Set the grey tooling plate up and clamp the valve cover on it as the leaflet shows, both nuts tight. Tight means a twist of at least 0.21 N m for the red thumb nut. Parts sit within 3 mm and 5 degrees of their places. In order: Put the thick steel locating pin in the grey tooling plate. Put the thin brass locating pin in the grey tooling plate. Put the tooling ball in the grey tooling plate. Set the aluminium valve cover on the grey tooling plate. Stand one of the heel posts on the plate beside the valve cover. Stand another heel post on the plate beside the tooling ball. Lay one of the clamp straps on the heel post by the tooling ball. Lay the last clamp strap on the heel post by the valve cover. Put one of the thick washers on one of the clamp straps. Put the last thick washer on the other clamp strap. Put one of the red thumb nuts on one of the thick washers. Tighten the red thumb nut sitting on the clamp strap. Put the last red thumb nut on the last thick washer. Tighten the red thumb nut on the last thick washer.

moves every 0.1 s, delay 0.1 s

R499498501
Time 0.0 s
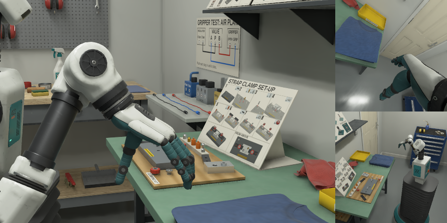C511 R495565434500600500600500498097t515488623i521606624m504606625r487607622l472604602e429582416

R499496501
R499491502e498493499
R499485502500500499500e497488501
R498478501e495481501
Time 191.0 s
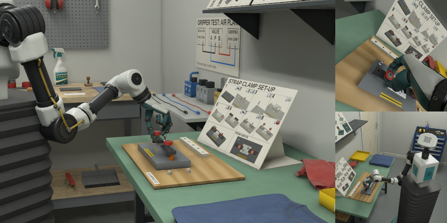C511 R492596647499600501599501513025t515527624i523566626m506565625r490542556l478541551e413577594

R499498501498557500500
R499498501499557500500
R499497500499552499500t501507499i500497499m500496499
R499497500499539499500t501501500i500499500m500499500r500499500
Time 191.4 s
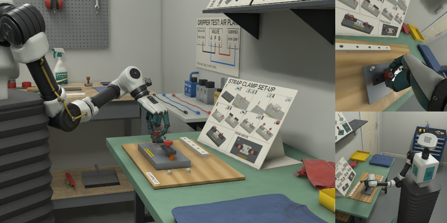C511 R492596647500600501584501447025t514526624i523566625m506565625r490543556l478542551e414572605

R499497500499521500500t501498500i500502500m500502500
R498498500499501501500t501497500i500504500m500504500
R498498500500481501500t501496500i500506500m500507500r500499502l500499501
R498499500500462500500t501496500m500505500r501497503l500500503
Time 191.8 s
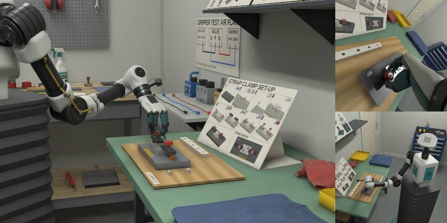C511 R492596647500600500576500435033t515523625i524570625m506570626r490542556l478541552e417569610

R498499500500450500500t500498500r500499506l501498505
R498498500500445500500l501499503
R499498499500443500500t500501500r500500504
R500498499500443499500l500500502
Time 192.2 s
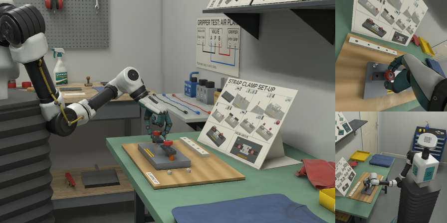C511 R492596647499600500600501493037t515520625i524572626m506572626r490540562l478540556e412575600

R499498500501444499500r500500502
R499498501501445500500r500500502
R499498501501446500500r500500502l500500502
R499498500500446501500r500500502
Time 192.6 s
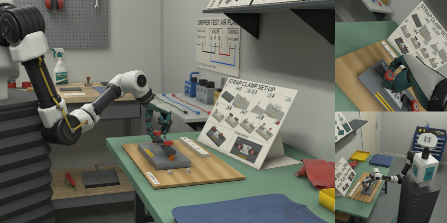C511 R492596647501600499568500573037t515521625i524572626m506572626r490540565l478540558e423578579

R498498500500446501500
R499498500500445501500l501499501
R499499500501444501500
R500498500501443501500
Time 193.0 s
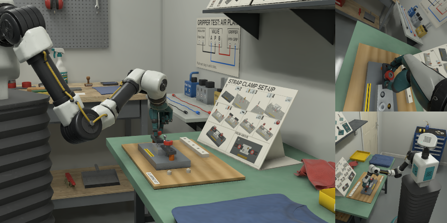C511 R492596647501600499497501600037t515521625i524572626m506572626r490540566l479539560e441571570

R500498500500447501500t500506500i500494500m500494500
R499497501500459501500
R498497501500474502500i500494500m500494500
R499497500500487501500t500500499i500494500m500494500
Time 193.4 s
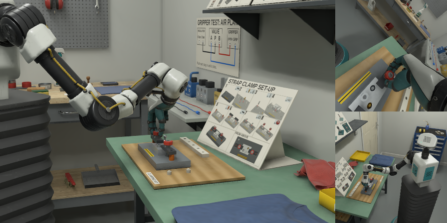C511 R492596647501600500444501583028t515525625i524567626m506567626r490540566l479539560e449565578

Ri500494500m500499500
Rt499505499i500498499m500498499
Rt500510499i499497499m500497498r500500498l500501498
R499498499t500514497i499495498m500494497r500500497l501500497
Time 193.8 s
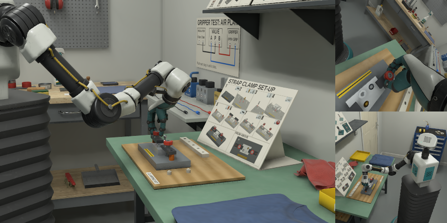C511 R492596648500600500439500579027t515525624i524566626m506566626r490540566l479539560e450563581

Ri499494498l501500497
R498498500500502500500i499493498r500500497l501500497
R498498500500509500500r500500497
R498498499500519500500r500500497l500500498
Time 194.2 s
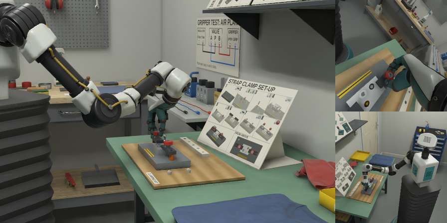C511 R492596647500600500443500582025t515526624i524566626m506566625r490540562l479539555e450564579

R499498499500535500500t501512497r500500497l500500498
R499498499500549499500
R499498500500555499500t503511498r500501497l500501498
R499498500500555499500
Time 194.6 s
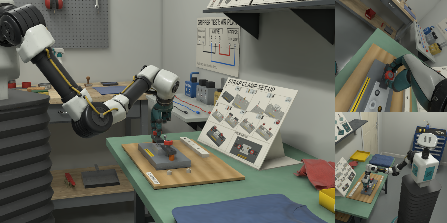C511 R492596647500600499500501600025t514527624i524566626m506566625r490540559l479540553e441571570

R499498500500555500500
R499498500500554499500r499501499l500501499
R499498500500553499500
R499498500499554499500
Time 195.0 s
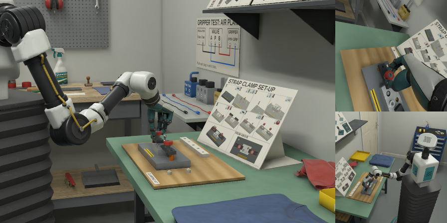C511 R492596647499600501570500572025t515527624i524566626m506566625r490541557l478541552e423578578

R499498500499555500500t503511497r500501499l500501499
R499498500499556500500
R499498500499556499500
R499498501498556499500
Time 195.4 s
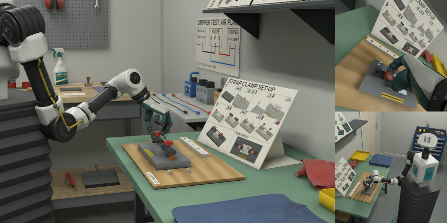C511 R492596647499600501599501511025t516526624i524566626m506565625r490542556l478542551e413578592

R499498501498556500500
R499498501499555500500t501510498i499495499m500496499r500501500
R499498500499543500500t501504500i500498500m500499500
R499497500499529500500t501499500i500501500m500501500r500499500
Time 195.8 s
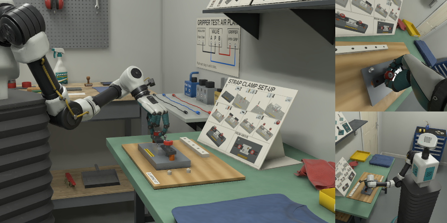C511 R492596647500600500575500434025t515525624i524565626m506565625r490543556l478542551e417569609

R499498500500509500500t501497500i500504500m500503500r500499500
R498499500500489500500t502496500i500506500m500505500
R497499500500468501500t501496500i500507500m500506500r500499502l500499501
R497499500500454501500t500498500i500504500r500499506l501498505
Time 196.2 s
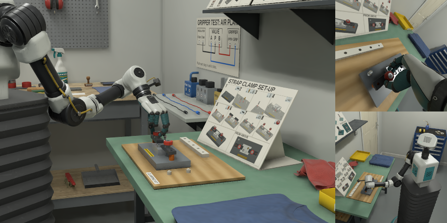C511 R492596647500600500577500436033t516522625i524570626m506569625r490541556l478542551e418569610

R498499500500446500500t499500500r500499505l500498504
R499499500500444500500l501499506
R499498500500444499500r500500502l500499504
R499498500500444500500r500500502l501499504
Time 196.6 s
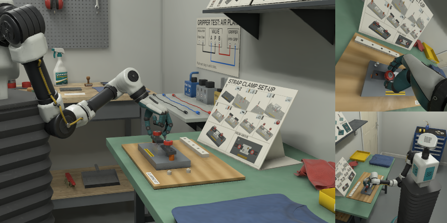C511 R492596647499600500600501506037t516521625i524572626m506573625r490540562l478540557e412576598

R499498500501444500500r500500502l500500502
R499498500501445500500r500500502
R499499500501446500500r500500502
R499498501500446501500r500500502
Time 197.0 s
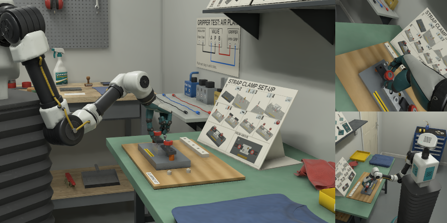C511 R492596647501600499559500581037t515521625i524572626m506573625r490540565l478539560e426578576

R498498500500446501500
R499498500500445501500
R499499500500444502500
R500498501500444502500t500503500i500497500m500497500
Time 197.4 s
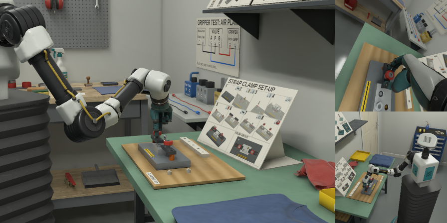C511 R492596647501600499495501600037t515521625i524572626m506573625r490540566l478539560e439572570

R499497501501454502500t500506500i500494500m500495500
R499497500501467501500i500494500m500495500
R498498499500482501500t499505500i500494500m500495500
Rt499500500i500498500m500495500
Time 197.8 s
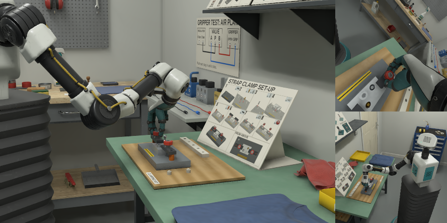C511 R492596647501600500441500581028t516525625i524567626m506568625r490540566l478539560e449564579

Rm500495500
Rt500506499i499496499m500499499
Rt501511497i499494498m500497498r500500498l501500498
R499498499500502500500r500500497
R499498500500510500500l501500497
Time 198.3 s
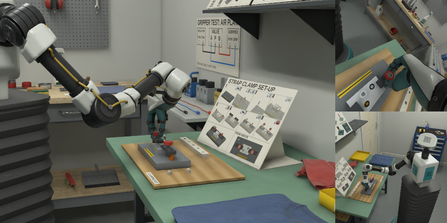C511 R492596647500600500439500579025t515527625i524566626m506566625r490540565l479539559e450563581

R499498500500521500500r500500497
R499498500500537499500r500500497l500500498
R499498500500549499500m500496499r500500497l500500498
R498498500500554499500t501510498r500500497l500500498
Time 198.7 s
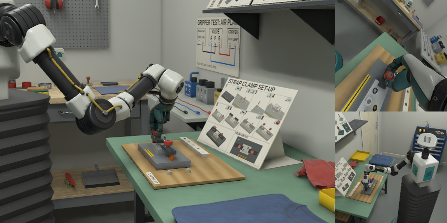C511 R492596647500600499483501598025t515527624i524566625m507566625r490540561l479540555e444569571

R499498500500555500500t501511498i499494499m499495498r500500497l500501498
R499498500500555500500t501512498i499493499m499494498l500501498
R499498500500554499500i499493498r500501498l500501498
R499498500499554499500l500501498
